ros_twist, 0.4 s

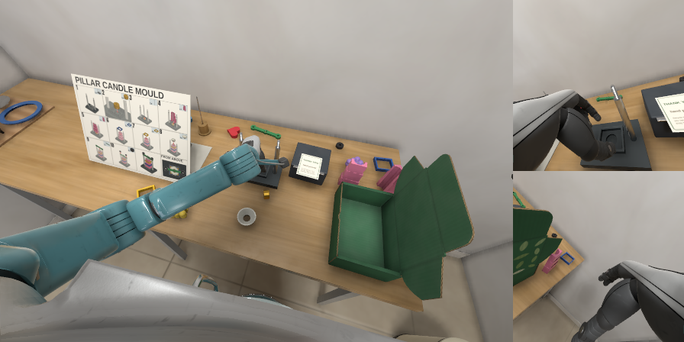R 429 -489 249, 0 0 -100, 100 0 0, 96, tips 15 -12 123, 21 106 124, 4 106 125. L 513 88 118, 26 -23 -94, -90 -40 -15, 30, tips 15 -16 124, 15 -78 125, 6 -43 74. Base. Head 12 54. Camera 114 16 617, 58 13 -81, 22 -98 0

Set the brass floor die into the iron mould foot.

right_twist: {linear: {x: 0.000, y: 0.000, z: 0.000}, angular: {x: 0.00, y: 0.00, z: 0.00}}
right_gripper: {position: 0.096}
right_thumb: {thumb_x: 0.000, thumb_y: 0.000, thumb_z: 0.000}
right_index: {index_x: 0.000, index_y: 0.000, index_z: 0.000}
right_middle: {middle_x: 0.000, middle_y: 0.000, middle_z: 0.000}
left_twist: {linear: {x: -0.081, y: -0.031, z: -0.070}, angular: {x: -0.43, y: -0.51, z: -0.24}}
left_gripper: {position: 0.030}
left_thumb: {thumb_x: 0.000, thumb_y: 0.000, thumb_z: 0.000}
left_index: {index_x: 0.000, index_y: 0.000, index_z: 0.000}
left_middle: {middle_x: 0.000, middle_y: 0.000, middle_z: 0.000}
cmd_vel: {linear: {x: 0.000, y: 0.000}, angular: {z: 0.000}}
head: {pan: 0.00, tilt: 0.00}
